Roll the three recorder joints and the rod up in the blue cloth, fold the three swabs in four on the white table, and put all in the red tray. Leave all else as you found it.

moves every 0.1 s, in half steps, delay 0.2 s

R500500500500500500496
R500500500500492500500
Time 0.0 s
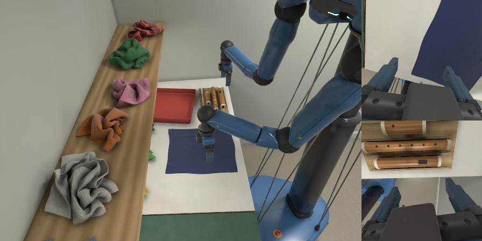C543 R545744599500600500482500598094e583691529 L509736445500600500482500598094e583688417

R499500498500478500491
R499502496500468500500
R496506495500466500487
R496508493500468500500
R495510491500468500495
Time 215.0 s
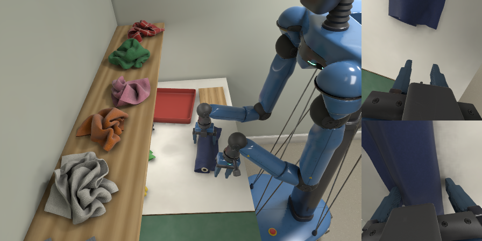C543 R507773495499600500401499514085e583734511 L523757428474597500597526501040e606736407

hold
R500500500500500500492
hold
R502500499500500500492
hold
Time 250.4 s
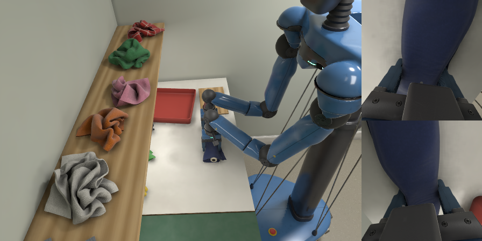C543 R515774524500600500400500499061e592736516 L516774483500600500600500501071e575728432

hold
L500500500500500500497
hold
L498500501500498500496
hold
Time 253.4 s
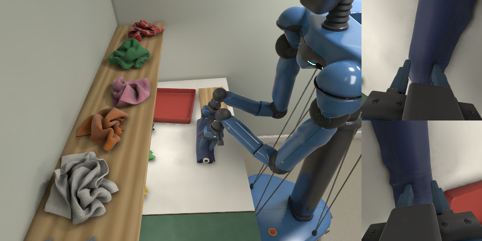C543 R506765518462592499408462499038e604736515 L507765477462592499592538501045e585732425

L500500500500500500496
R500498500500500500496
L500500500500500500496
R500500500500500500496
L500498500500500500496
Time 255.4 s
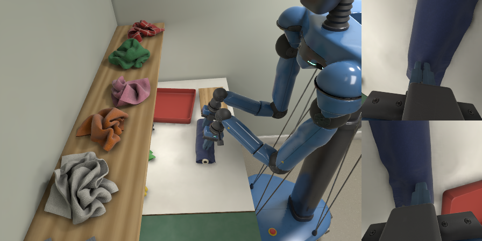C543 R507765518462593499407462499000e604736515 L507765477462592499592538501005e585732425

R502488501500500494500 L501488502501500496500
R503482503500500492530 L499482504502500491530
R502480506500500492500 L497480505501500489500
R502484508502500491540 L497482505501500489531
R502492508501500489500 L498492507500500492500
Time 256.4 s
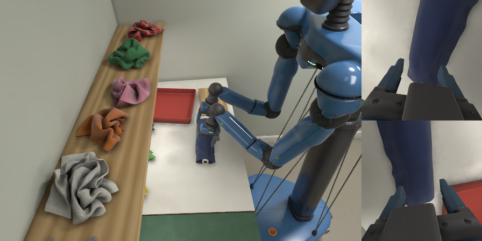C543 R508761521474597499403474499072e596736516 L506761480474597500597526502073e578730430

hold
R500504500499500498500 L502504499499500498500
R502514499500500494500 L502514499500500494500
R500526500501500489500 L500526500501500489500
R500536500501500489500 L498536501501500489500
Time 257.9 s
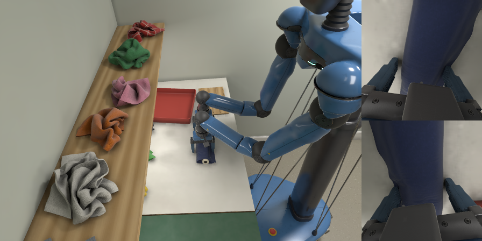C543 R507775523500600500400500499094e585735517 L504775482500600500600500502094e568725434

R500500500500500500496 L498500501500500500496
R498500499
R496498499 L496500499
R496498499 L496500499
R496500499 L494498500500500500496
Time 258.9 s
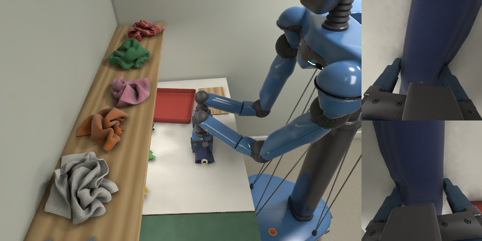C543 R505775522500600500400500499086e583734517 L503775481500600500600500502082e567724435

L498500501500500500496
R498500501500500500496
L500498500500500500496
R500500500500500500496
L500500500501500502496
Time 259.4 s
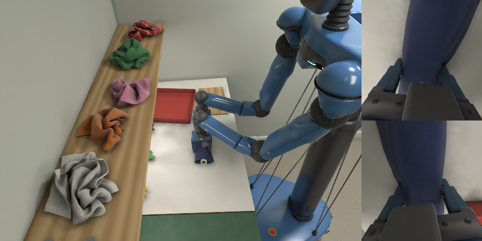C543 R505775523500600500400500499075e583734517 L503775482500600500600500502074e567724435

R500500500500500500496
L500500500500500500500
hold
hold
R502500499
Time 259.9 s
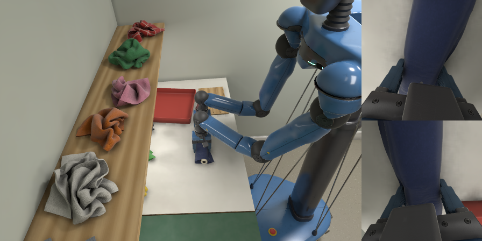C543 R505775523500600500400500499068e583734517 L503775482500600500600500502068e567724435

L504500499
R504500499 L506500500
R506500500 L510500499
R511500501500498500497 L515500500
R513500500500498500496 L517500501
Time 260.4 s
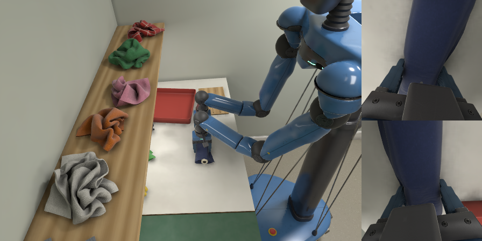C543 R505775522500600500400500499068e583734517 L503775482500600500600500502067e567724434

R516498499500500500509 L519498501
R523498500 L525498499
R527500500 L529500500
R530500502 L534500501
R534498501 L538500501
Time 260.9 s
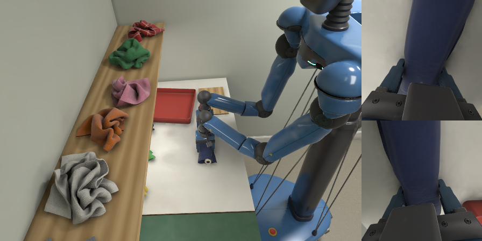C543 R510775523500600500400500498066e589735516 L509775481500600500600500502067e572727433

R537500499 L540500501
R538500501 L540500501
R538500501 L540498501
R538500501 L538500501
R535498500 L538500501
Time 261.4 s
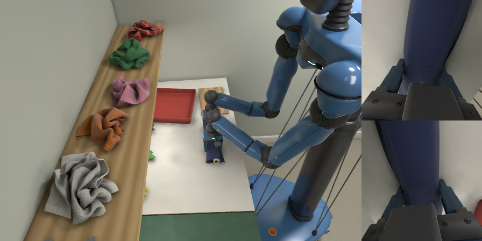C543 R519775523500600500400500498067e596736516 L519774482500600500600500502067e578730430

R534498501 L535500500
R532500501 L532498501
R527500500 L529500500
R521500500 L523500500
R517500501 L519500501
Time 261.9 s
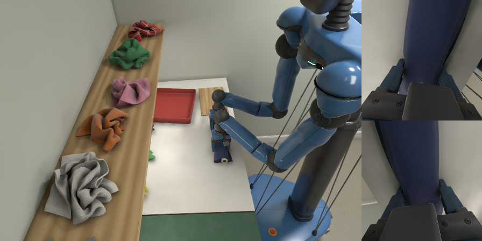C543 R528775523500600500400500498067e606736515 L529774482500600500600500502067e584732427

R515500502 L517500501
R513500500 L513500500
R510500499 L510500499
R508500500 L510500499
R506498500 L508500500
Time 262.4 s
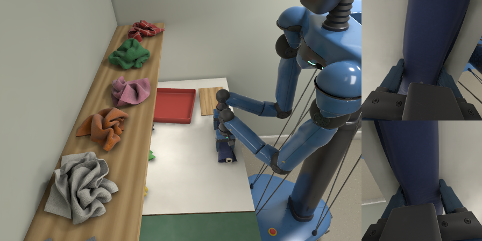C543 R533775523500600500400500498067e610736515 L534774482500600500600500502067e587733425

R504498501 L504500501
hold
hold
R500500500500500500507 L502498499500500500506
hold
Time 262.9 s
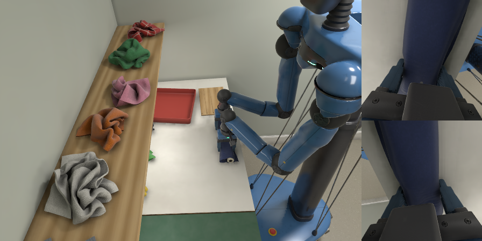C543 R535775523500600500400500498067e612736514 L535774482500600500600500502067e588733425

L500500500
hold
R500498500500500500506 L498498501500500500507
hold
R498498499
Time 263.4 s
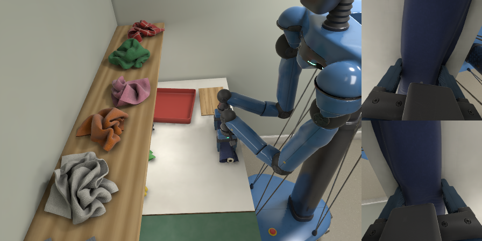C543 R535775523500600500400500498079e612736514 L535774482500600500600500502079e588733425

R498490499499500504500 L499490498499500504500
R498480501501500512500 L498478499500500513500
R498466501500500515500 L498466501500500515500
R498456499500500515500 L498458501500500515500
R494456500500500515500 L494456500500500515500
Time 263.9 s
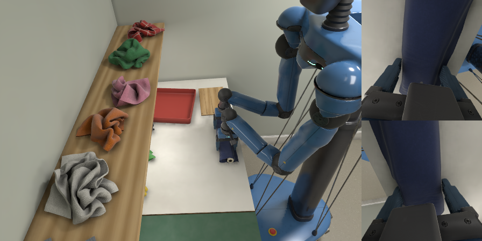C543 R534772523496600500400496498080e613735514 L535772482496600500600504502080e589733424

R494460500498500515497 L491462498500500515496
R491468498498500513500 L488470495502490514500
R486476496497500511494 L483476491505478511493
R480480489497500511500 L471480479507472510500
R474482483497500511496 L461482468509470510493
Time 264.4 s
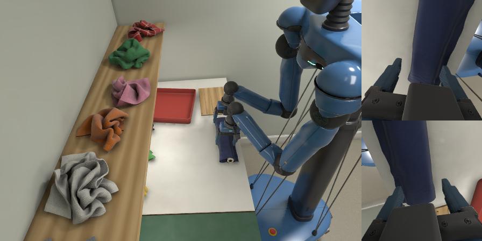C543 R532761523481598499402481498073e616735514 L532761481481598500598519507080e590734424

R468482478497500509500 L452482456509470510500
R465484475497500509497 L444482452507472510496
R463486473497500509500 L437486448508472512500
R462486471497500509497 L434486445510472512497
R462488470497500511500 L432488441509472510500
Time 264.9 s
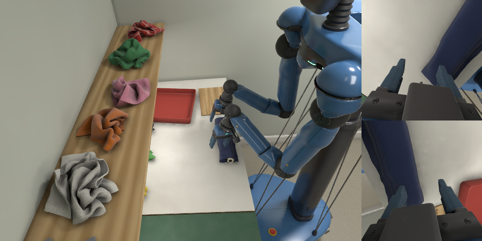C543 R525756518472596496404472499067e613735515 L521756472472596502591526533066e590734421

R462490470497498511496 L433490443507472510497
R464494471497498509500 L436492446507470510500
R469496472495500510500 L439494449508470512500
R471496473494500508500 L440498453509472510500
R473498472495500506500 L441500455511474507497
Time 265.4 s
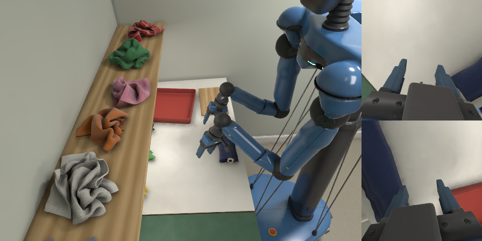C543 R513753509462592493407462499060e606736516 L501753455462592500573530561060e585734418

R473500471493498504500 L436502452512476505500
R472500469492498502497 L433504451514476504500
R470500469494498502500 L431504449514474504500
R470498467494498502495 L428504448512476505500
R473498466492500502500 L428504448512476505500
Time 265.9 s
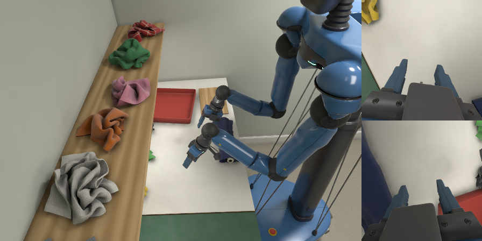C543 R506753502459590488409459501060e602736515 L485754443457590500556526579057e579732417

R473500466492500502500 L429504450512474507496
R474500468492498502500 L432504453512474507500
R476498468493498504500 L435504455514476504495
R479498471493498504500 L439504457514476504500
R480500475494498502497 L445504462512476505500
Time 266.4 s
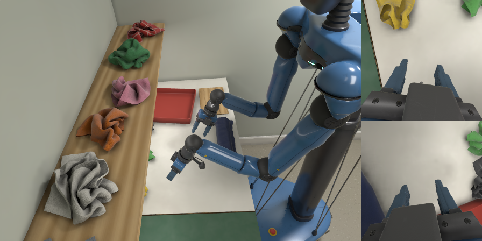C543 R498753493457589482410457502055e595736514 L465755429453588500534518592057e568728415

R483500478494498502500 L456504469512476505500
R487500483492500502495 L464502475514474506500
R490498488492500502500 L473500481512474507500
R493498492494498502500 L482500489512476505500
R499498496497498503500 L492500494509484503497
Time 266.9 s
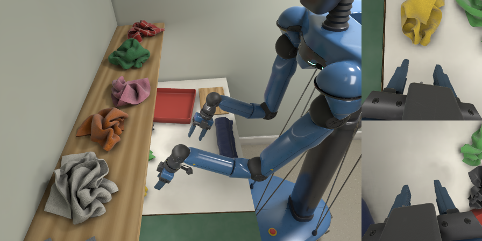C543 R493753486456586476411455504050e591736513 L451757419449586500510506599052e558724412

L498500499
R500500500
hold
hold
hold
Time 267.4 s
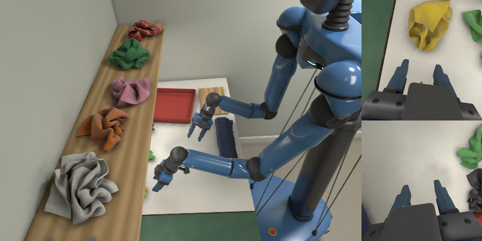C543 R492753485454585473411454505050e591736514 L448757418447585499498500600051e557723412

hold
L500498500488510501500
L496500501478520502497
L492500502474522504500
L488500503474522505500
L487500504474522505500
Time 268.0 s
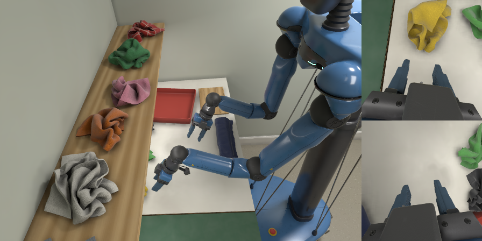C543 R492753485454585473411454505050e591736514 L448757418446584496506508599049e558724412

L484500503474522504496
L483500505474522504500
L479500506474522505500
L476500505474522505500
L476500505474522504497
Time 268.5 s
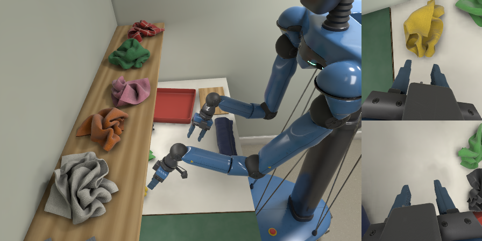C543 R492753485454585473411454505050e591736514 L443757419440579487527535590042e556723415

L477500507474524504500
L475502507474524505500
L474502505474522505500
L474500505474522504496
L474500505474522504500
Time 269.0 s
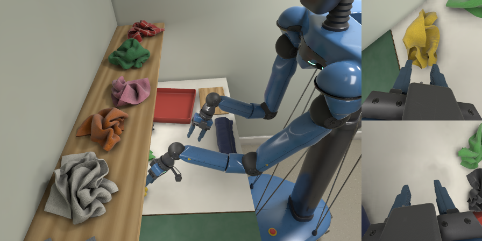C543 R492753485454585473411454505050e591736514 L436758421433572482543557570039e554721417

L474502505474522505500
L476504505474522505500
L478502504474522504496
L480502504476522503500
L484504503476522505500
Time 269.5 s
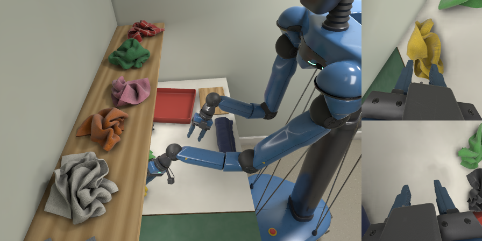C543 R492753485454585473411454505050e591736514 L430758422427565480552572546035e551719418

L486504502474522505500
L488504501476520503500
L490508501486514502500
L491516498
L491524498
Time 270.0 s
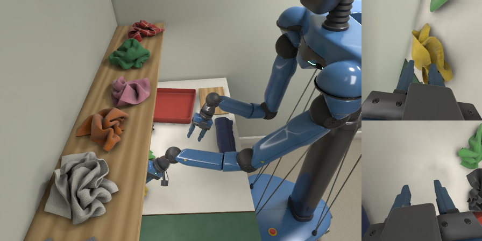C543 R492753485454585473411454505050e591736514 L425760423421558481556581516031e550718419

L493526498
L496524499
L498516499
hold
L500502500
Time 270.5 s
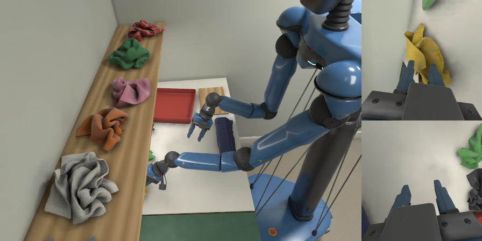C543 R492753485454585473411454505050e591736514 L423766423420557482556582513031e547715419

hold
hold
L496500499
L489500499
L481498499
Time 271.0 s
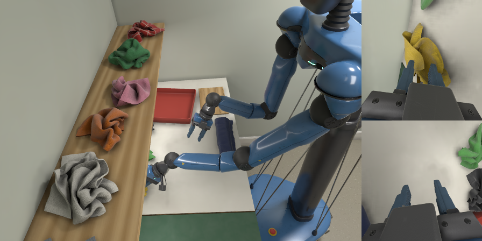C543 R492753485454585473411454505050e591736514 L422767422420557482556582513031e546715419

L479498498
L482500497
L487500500500500500481
L494500500
L502504499500500500469
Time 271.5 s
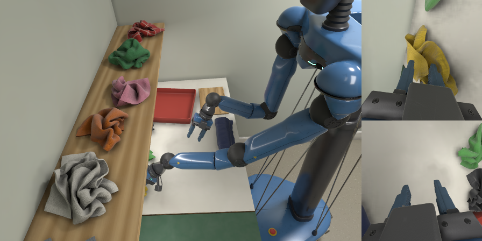C543 R492753485454585473411454505050e591736514 L418767422420557482556582513031e540710419

L504504499
L504504501
hold
L500500500
hold
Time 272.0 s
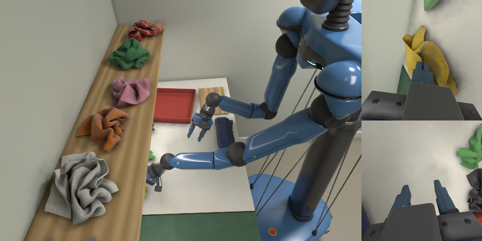C543 R492753485454585473411454505050e591736514 L418768422420557482556582513002e539709419

hold
hold
L506490500
L513480500
L519470501
L525460501
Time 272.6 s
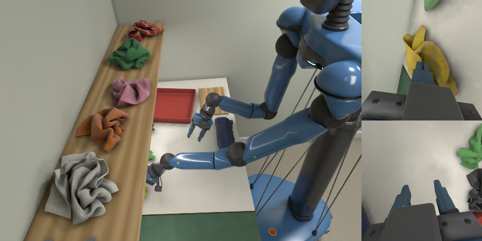C543 R492753485454585473411454505050e591736514 L418767422420557482556582513002e540710419

L530454502
L532452501
L534454502499504502500
R500498500498500499500 L536456502499506502500
R502498499489502499500 L542454502499508504500
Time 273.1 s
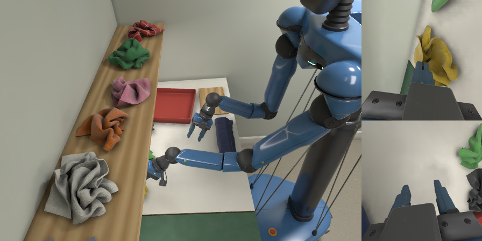C543 R492753485454585473411454505050e591736514 L425756422420557482556582513002e551719418

R503498497484502501503 L547450503499510504500
R507496496480502502500 L551450502499510504500
R508494493478502502500 L553448503499508504500
R510494493479502500500 L555448503499508504500
R510492491479502500500 L553448503499508502500
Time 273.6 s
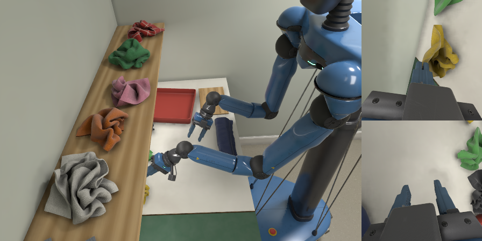C543 R493753484454581464412455511050e593736514 L438743423417554488554584508002e564727415

R511492488480502502500 L551450502501508502500
R513492488480502502500 L551452504501510504500
R515490487477502500500 L547452503499510504500
R516488485477502500503 L542454502499508504500
R516488485480502502500 L541456505507508502500
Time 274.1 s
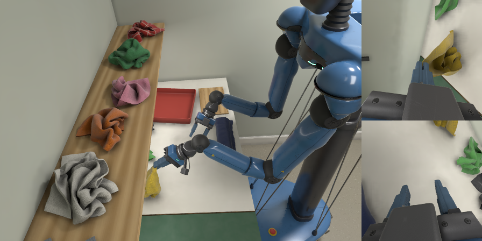C543 R496751481452572449412457522053e599736515 L453729424414552496552586503002e575731413

R514490485480502502500 L539456505515510500500
R514490485479502500500 L538454508516510497500
R516490485479502500500 L538452510516510497500
R515488487478502502500 L538452510516510499500
R513490488478502502500 L536456510516510497500
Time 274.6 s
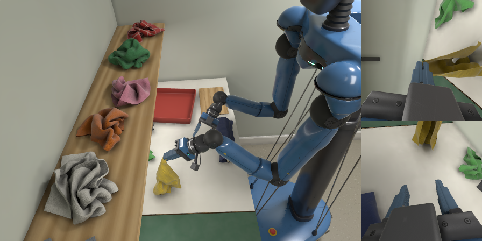C543 R500748477451560437413462532056e606736516 L464716425414551507551586506002e579733411

R513492488479502500500 L535458513516510497500
R512494490479502500503 L531460512516508499500
R508494491478502502500 L526466509516508499500
R508494491478502502504 L521472506516510497500
R507496494479502500500 L516480506516510497500
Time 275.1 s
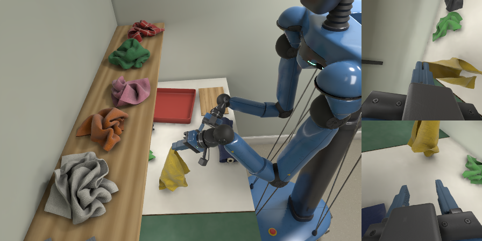C543 R504745474448545427414469541056e612736515 L474704428416549523553584514002e579733410

R503498497481502499500 L509488503516510497500
R502498499488502501500 L504494501510506499500
R500498500496500501500
hold
R500500500
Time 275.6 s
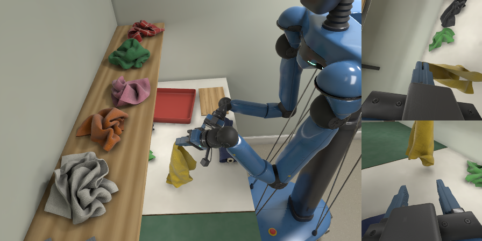C543 R505744473446531421416475548060e616735515 L478699429419547536556580521002e577732408

hold
hold
hold
hold
hold
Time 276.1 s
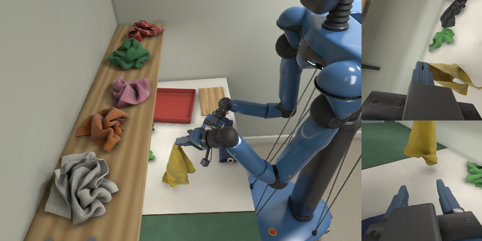C543 R505744473447531421416475547060e616735515 L478699429419547536556580521002e578732408

hold
hold
hold
hold
hold
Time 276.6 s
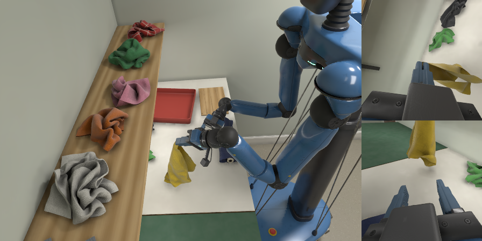C543 R505744473447531421415475547060e616735515 L478699429419547536556580521002e578732408

hold
hold
hold
hold
hold
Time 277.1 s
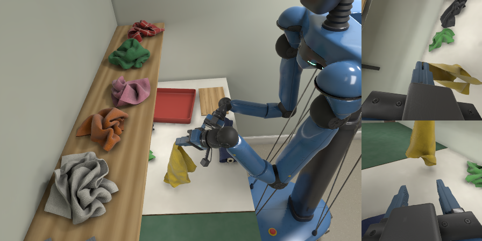C543 R505744473447531421415475547060e616735515 L478699429419547536556580521002e578732408

hold
hold
hold
hold
hold
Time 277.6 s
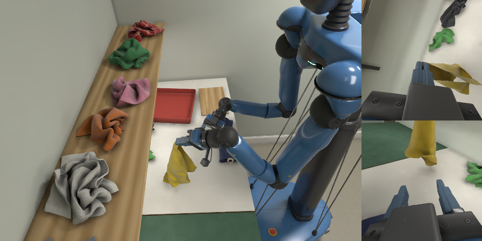C543 R505744473447531421415475547060e616735515 L478699429419547536556580521002e578732408

hold
hold
hold
hold
hold
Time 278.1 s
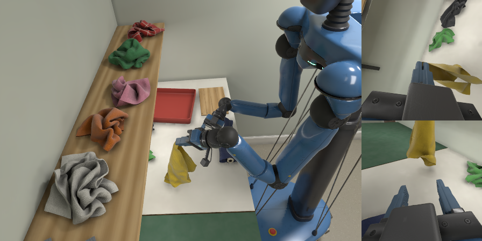C543 R505744473447531421415475547060e616735515 L478699429419547536556580521002e578732408

hold
hold
hold
hold
hold
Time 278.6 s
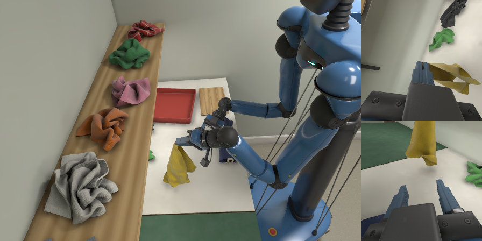C543 R505744473447531421415475547060e616735515 L478699429419547536556580521002e578732408

hold
hold
hold
hold
hold
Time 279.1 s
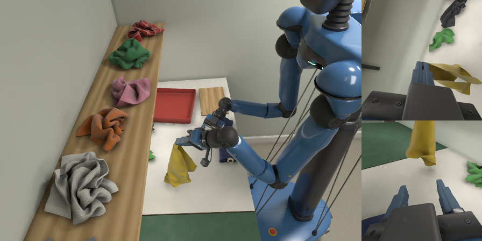C543 R505744473447531421415475547060e616735515 L478699429419547536556580521002e578732408

hold
hold
hold
hold
hold
